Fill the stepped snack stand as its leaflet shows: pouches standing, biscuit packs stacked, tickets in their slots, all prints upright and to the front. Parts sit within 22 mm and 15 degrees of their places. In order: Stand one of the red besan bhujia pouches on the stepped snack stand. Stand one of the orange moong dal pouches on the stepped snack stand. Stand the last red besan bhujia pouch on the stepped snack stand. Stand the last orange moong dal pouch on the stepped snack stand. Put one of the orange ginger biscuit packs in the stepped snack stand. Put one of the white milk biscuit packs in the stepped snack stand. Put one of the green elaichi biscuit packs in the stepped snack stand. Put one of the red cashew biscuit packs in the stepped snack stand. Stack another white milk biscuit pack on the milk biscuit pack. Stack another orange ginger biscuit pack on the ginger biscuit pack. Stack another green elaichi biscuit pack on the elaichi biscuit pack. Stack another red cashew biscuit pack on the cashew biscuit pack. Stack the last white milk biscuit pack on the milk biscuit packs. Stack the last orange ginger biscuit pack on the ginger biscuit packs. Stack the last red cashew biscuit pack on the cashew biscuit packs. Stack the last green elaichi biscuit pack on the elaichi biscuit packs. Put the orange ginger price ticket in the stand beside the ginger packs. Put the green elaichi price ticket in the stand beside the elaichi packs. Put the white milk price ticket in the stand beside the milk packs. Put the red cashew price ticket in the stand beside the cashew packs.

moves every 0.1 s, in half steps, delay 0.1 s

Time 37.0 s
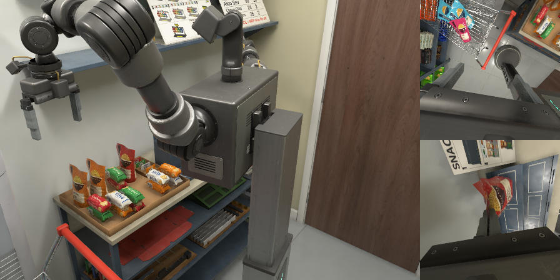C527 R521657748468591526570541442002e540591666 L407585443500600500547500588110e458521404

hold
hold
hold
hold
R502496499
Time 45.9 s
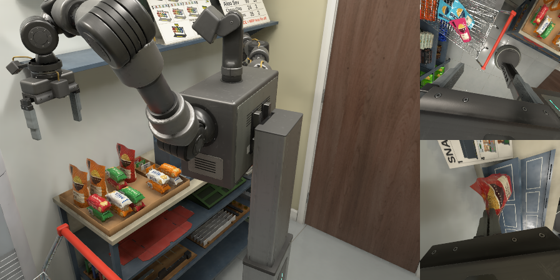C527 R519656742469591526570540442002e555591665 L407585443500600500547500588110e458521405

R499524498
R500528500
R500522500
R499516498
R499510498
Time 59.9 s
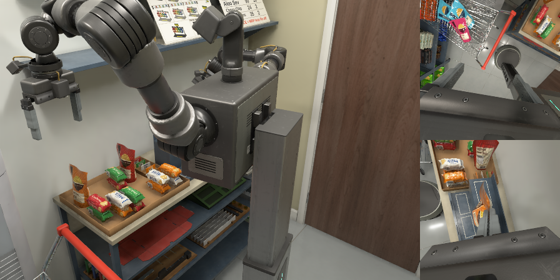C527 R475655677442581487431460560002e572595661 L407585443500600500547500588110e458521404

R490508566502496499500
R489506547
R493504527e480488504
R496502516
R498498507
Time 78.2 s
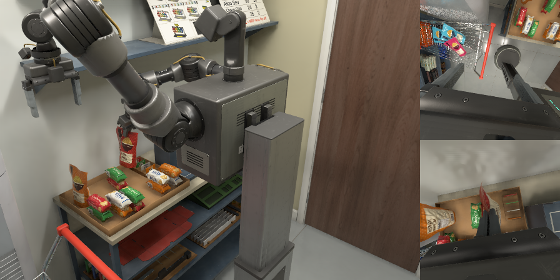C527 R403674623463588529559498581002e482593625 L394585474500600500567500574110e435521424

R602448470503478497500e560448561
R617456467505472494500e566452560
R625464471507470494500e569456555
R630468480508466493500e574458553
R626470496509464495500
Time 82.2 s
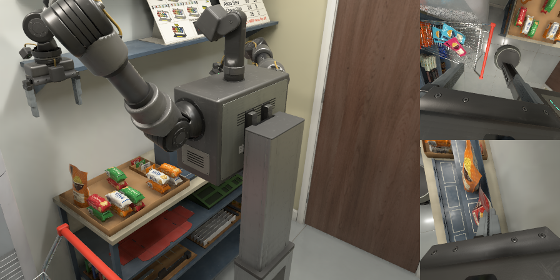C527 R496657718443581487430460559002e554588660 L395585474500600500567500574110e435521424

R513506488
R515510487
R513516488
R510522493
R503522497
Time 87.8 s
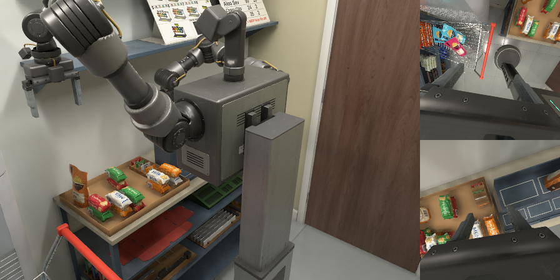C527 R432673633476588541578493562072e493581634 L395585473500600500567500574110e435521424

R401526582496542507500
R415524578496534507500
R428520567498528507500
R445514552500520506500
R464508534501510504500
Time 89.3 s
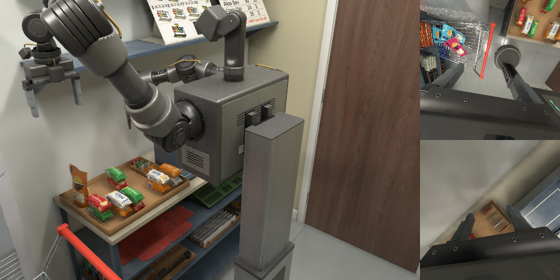C527 R408680653484588544594500535072e476597617 L395585474500600500567500574110e435521424

hold
hold
hold
B499500506
B498500517
B496500532
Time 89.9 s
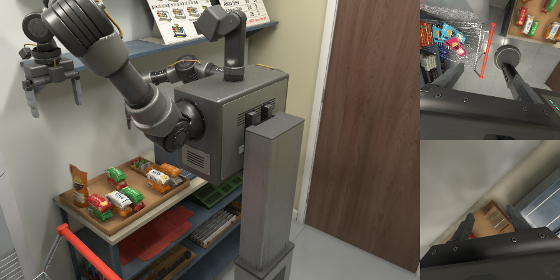C527 R407680652484588544593500536072e476597617 L395585472500600500566500575110e435521424

R498496494 L502500493 B495500546
R497496490 B493500558
B492500566
B491499572
R502498499 L504498499 B492499573
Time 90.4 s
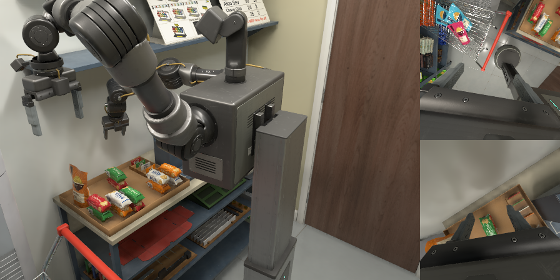C527 R382680622475588540584500554072e459597603 L407585444500600500550500586110e454521407

B492499573
B492499566
B492500559
B494500550
B495500540
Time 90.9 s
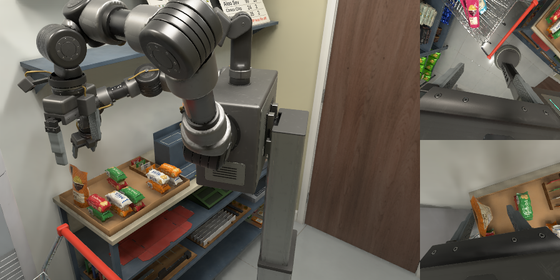C527 R360679577465588532567500574072e437597577 L432585412500600500525500597110e491521388

R499502504 L497500505 B497500527
R500502506 B499500512
R500502508 L495500506
hold
hold
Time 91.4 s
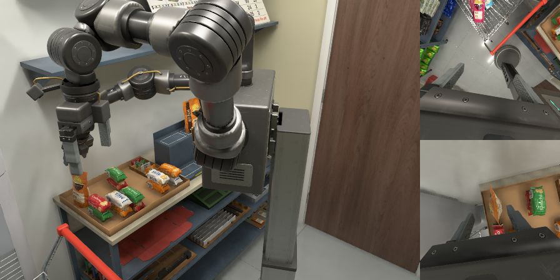C527 R358680569464588530563500577072e434597572 L437585408500600500521500598110e497521385

hold
hold
hold
hold
hold
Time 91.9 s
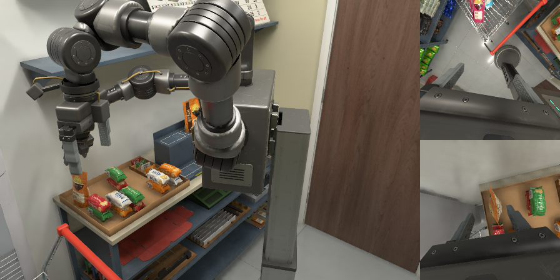C527 R358679569464588530563500577072e435597573 L437585408500600500521500598110e497521386

R500500506
R500500508
R502500508
R502500506500502500500
hold
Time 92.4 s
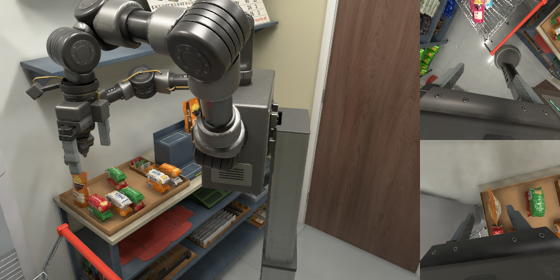C527 R358680571464588530564500577072e435597574 L437585408500600500521500598110e496521386

R501500502
hold
hold
hold
R492514509
R482532518
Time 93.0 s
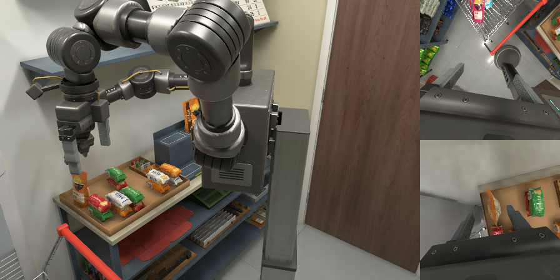C527 R358680571464588530564500577072e435597574 L437585408500600500521500598110e497521386

R481554520
R484568517
R492566509
R499556502
R500546500
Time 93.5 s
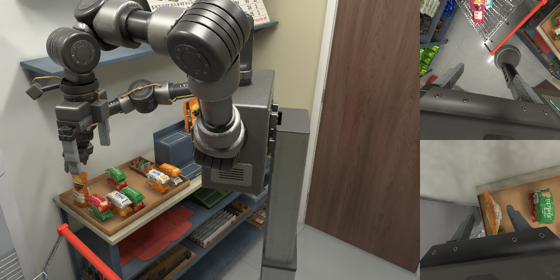C527 R354693575465589530564500577072e435611567 L437585408500600500521500598110e497521386

R500538500
R500520500
hold
R498500501
R500502500500500500460
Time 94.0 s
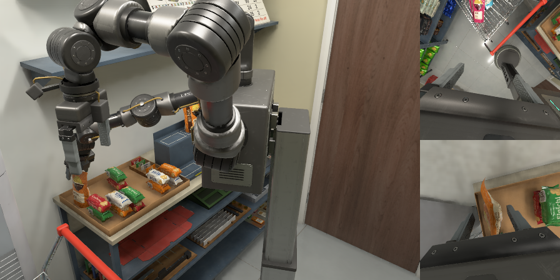C527 R354701575464588530564500577072e438620559 L437585408500600500521500598110e497521386

R500500500500500500460
R500498500500500500460
R500498500500500500460
R500500500500500500460
R501500502500500500467
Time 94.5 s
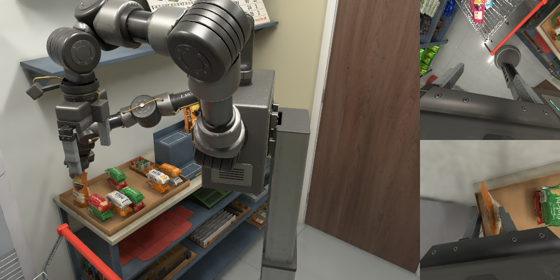C527 R354701575464588530564500577026e438621559 L437585408500600500521500598110e497521386

hold
hold
hold
R499486498
R499468498e491462534
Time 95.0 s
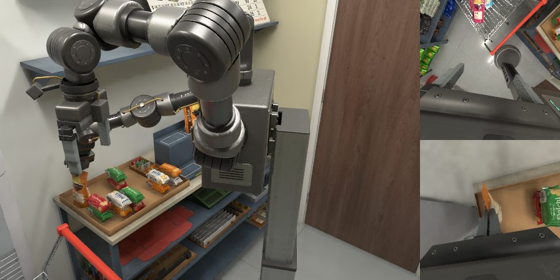C527 R354701575464588530564500577002e438621559 L437585408500600500521500598110e497521386

R500448500e487444554
R501436502e489442553
R502440501
R502454501
R502474499
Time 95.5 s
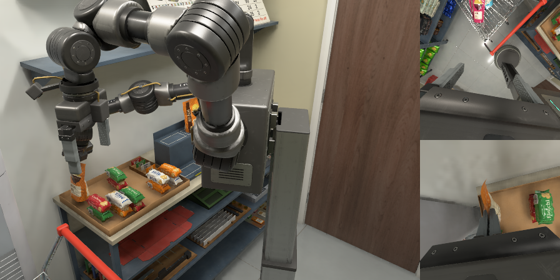C527 R354689575464588530564500577002e435609569 L437585408500600500521500598110e497521386

hold
hold
hold
hold
hold
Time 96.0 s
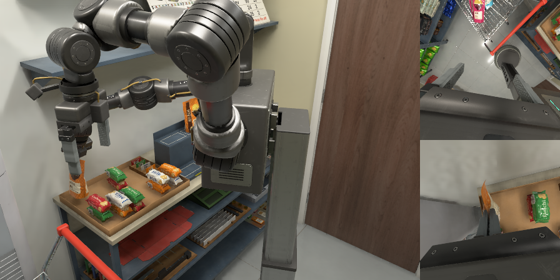C527 R354686575464588530564500577002e435607570 L437585408500600500521500598110e497521386

hold
R502498499
hold
hold
hold
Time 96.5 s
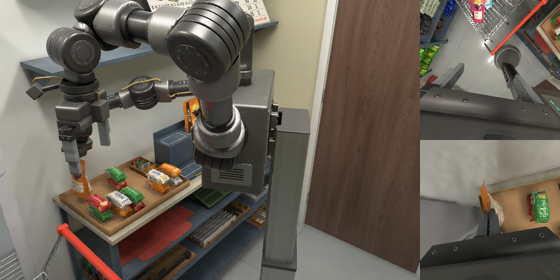C527 R354686575464588530564500577002e435606571 L437585408500600500521500598110e497521386

hold
hold
R502492501
R505482503500496500500
R510468505502492499500
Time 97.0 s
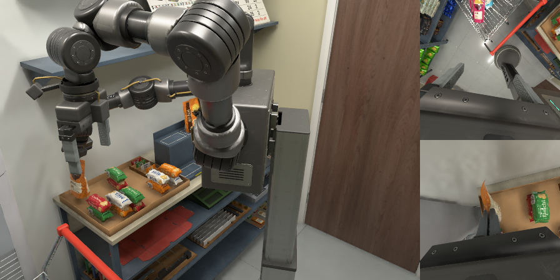C527 R354685575464588530564500577002e435606571 L437585408500600500521500598110e497521386

R517454509504488499500
R534444517505480496500
R553440524505474494500
R573442535507468494500
R590444542509462495500
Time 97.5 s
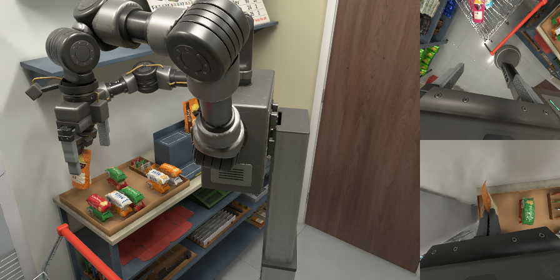C527 R363672579461588527550495586002e439591596 L437585408500600500521500598110e497521386

R605454550509456495500
R614464553511454495500
R619472556511454495500e577462617
R617474557511452497500
R619476554511452497500
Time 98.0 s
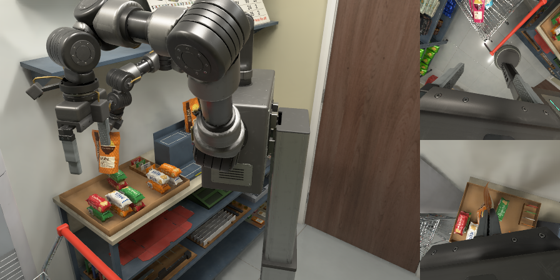C527 R388663591455587520517486598002e453581622 L437585408500600500521500598110e496521386

R621478556514450498500
R617478557515450500500
R618478559513452500500
R615480562511452501500
R611484565511452503500
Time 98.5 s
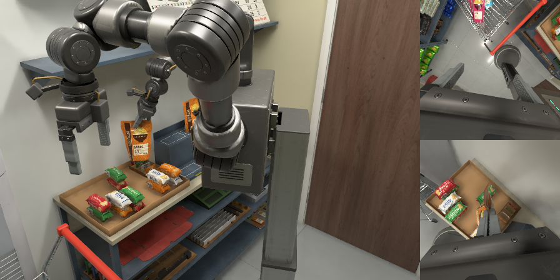C527 R418657606448585509474474593002e483580650 L437585408500600500521500598110e496521386

R607486572510454505500
R597488581510458505500
R582492592508460506500
R564496602508462506500
R542498606506470505500
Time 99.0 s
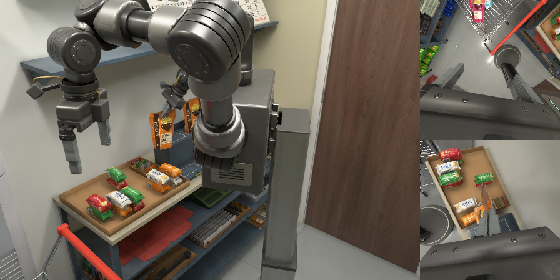C527 R446653628443582494440464571002e541596663 L437585408500600500521500598110e496521386

R524502608506476505500
R506506598506482505500e534520490
R497510589503488503500
R492510569502494501500
R492512550
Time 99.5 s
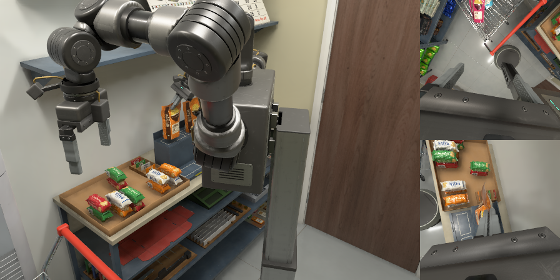C527 R450655654442580486430460559002e551601661 L437585408500600500521500598110e497521386

R492508529
R496504514
R497502505
R499500502
hold
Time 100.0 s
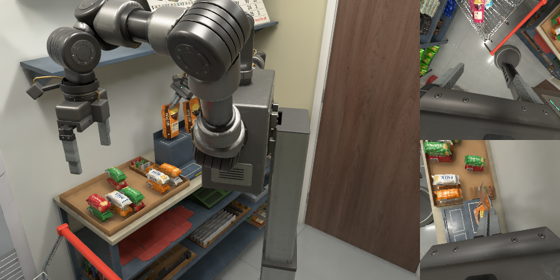C527 R448657660442581487429459558002e550600662 L437585408500600500521500598110e497521386

hold
hold
hold
hold
hold
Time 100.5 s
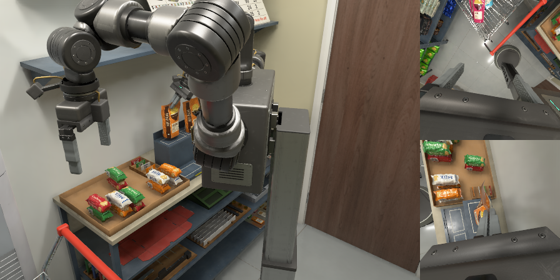C527 R448657660443581487430459558002e550600662 L437585408500600500521500598110e497521386

hold
hold
hold
hold
hold
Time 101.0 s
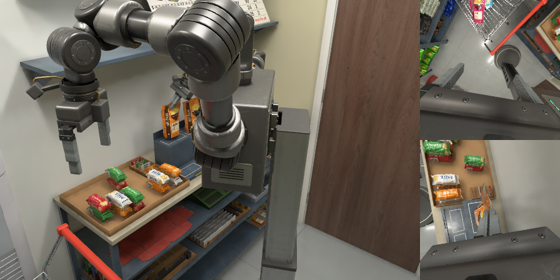C527 R448657660443581487430459558002e550600662 L437585408500600500521500598110e497521386

hold
hold
hold
hold
hold
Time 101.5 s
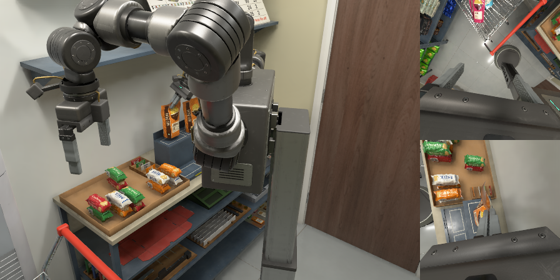C527 R448657660443581487430459558002e550600662 L437585408500600500521500598110e497521386

hold
hold
hold
hold
hold
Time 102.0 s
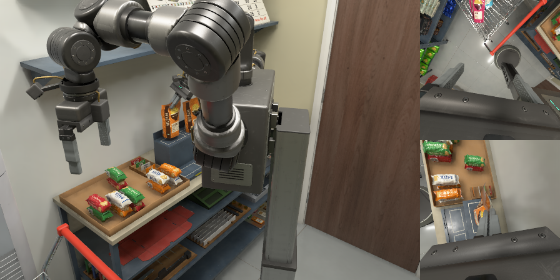C527 R448657660443581487430459558002e550600662 L437585408500600500521500598110e497521386

hold
hold
hold
hold
hold
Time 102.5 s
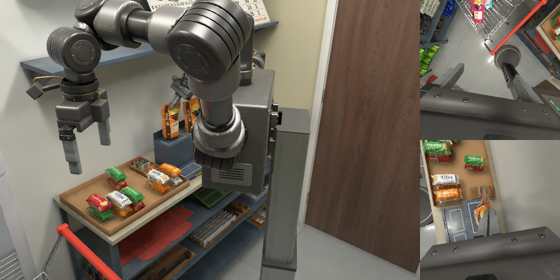C527 R448657660443581487430459558002e550600662 L437585408500600500521500598110e497521386

hold
hold
hold
hold
hold
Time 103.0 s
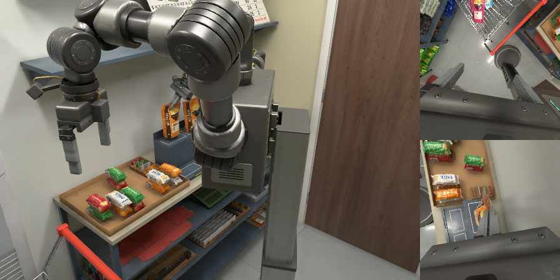C527 R448657660443581487430459558002e550600662 L437585408500600500521500598110e497521386

hold
hold
R501502496
R502506493
R503512491
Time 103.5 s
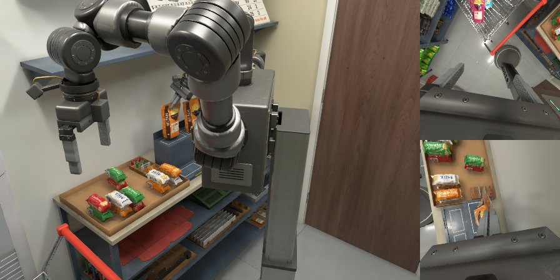C527 R448657660443581487429459558002e550600662 L437585408500600500521500598110e497521386

R502518493
R501522496
R501522498
R502518499
R500512500500500500540
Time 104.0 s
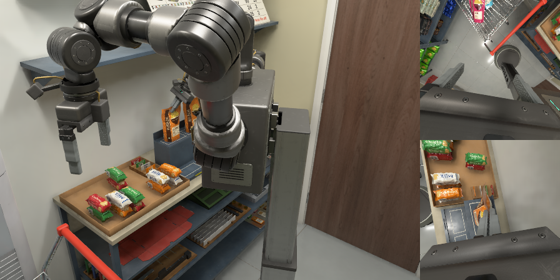C527 R449662658442581487430459558002e550601662 L437585408500600500521500598110e497521386

R500508500500500500540
R499502498500500500540
R500500500500500500540
R500500500500500500540
hold
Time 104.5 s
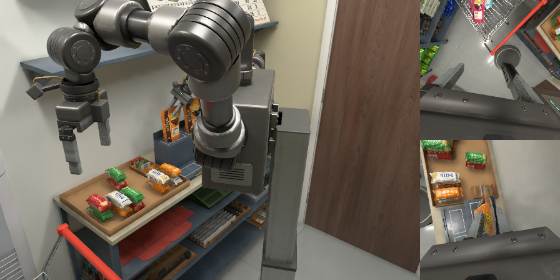C527 R449664658443581487430460558035e550601662 L437585408500600500521500598110e497521386

hold
hold
R500496500
R500480500
R502460499
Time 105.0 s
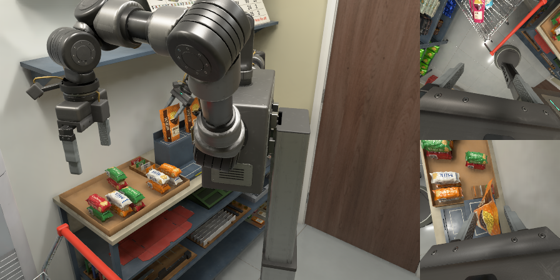C527 R449663658443581487430460558060e550601662 L437585408500600500521500598110e497521386

R505444496
R512438486499504498500
R533456457499530490500
R553488432500560479500
R544526424498574480500
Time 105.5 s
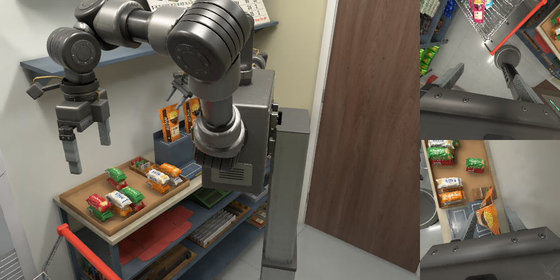C527 R454651653445583494437463568060e551600661 L437585408500600500521500598110e496521386

R521558429493576485500
R498582436486574488500
R481590445478574490506e369472508 Le500500500
R473594452469572493500
R471590452464570492500
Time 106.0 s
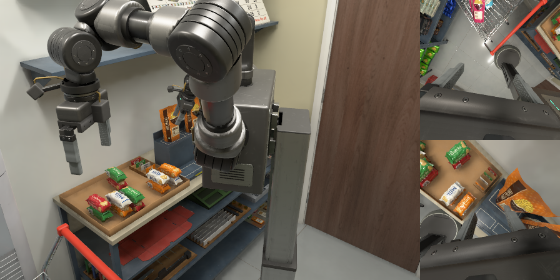C527 R455669636461590516490478597060e525594664 L437585408500600500521500598110e497521386

R474592449463566480500
R476590449467562468500
R477590452476556461500e365516461
R477590457482552461500e374524454
R480576466488540472500
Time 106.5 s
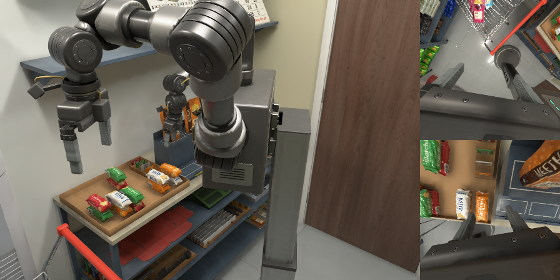C527 R449693623490599506543499590066e492598656 L437585408500600500521500598110e497521386

R486558473490528486500
R496532487495516497500
R501514496498506501500
R499504498
R498500499498500501500
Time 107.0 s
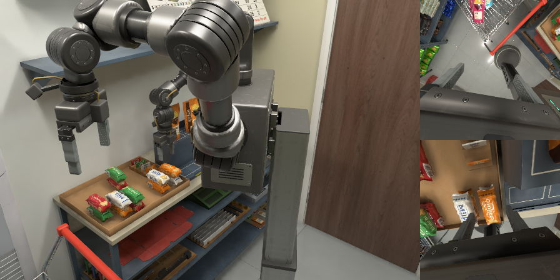C527 R446704619500600501559499580066e485603653 L437585408500600500521500598110e496521385

hold
R498500501
hold
hold
R510514493
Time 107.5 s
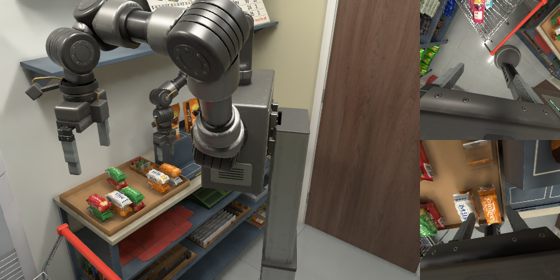C527 R446704619500600500559500580066e485603653 L437585408500600500521500598110e496521386

R517530487500502500500
R516548485500504500500
R513556488500504500500
R508556493
R503548497
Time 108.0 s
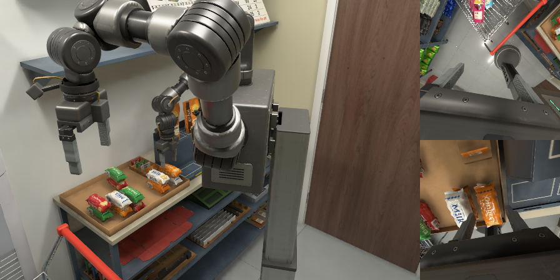C527 R449713616500600500561500579066e484609652 L437585408500600500521500598110e496521386

R500540500
R500534500
R502520499
hold
R500500500
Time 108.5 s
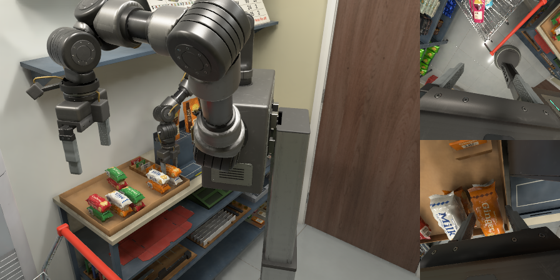C527 R449723616500600500561500579066e483615650 L437585408500600500521500598110e496521386

R501500502501500502460
R501500502500500500460
R500500500500500500460
R500500500500500500462
hold
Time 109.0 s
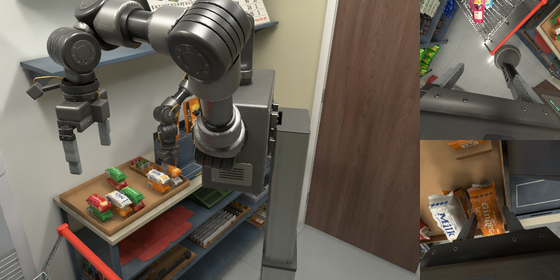C527 R449723616500600500561500579050e483615650 L437585408500600500521500598110e496521386

R500500500
R500496500
R500484500
R500470500e499476504
R499452498
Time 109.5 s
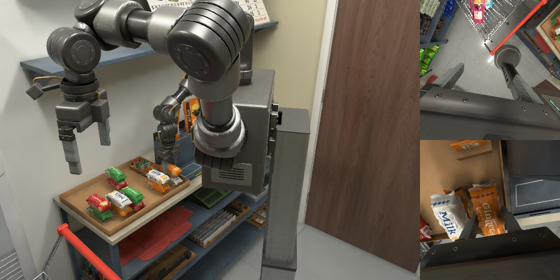C527 R449720616500600500561500579050e484613651 L437585408500600500521500598110e497521386

R499438498
R499442498
R500456500
R502476501
hold
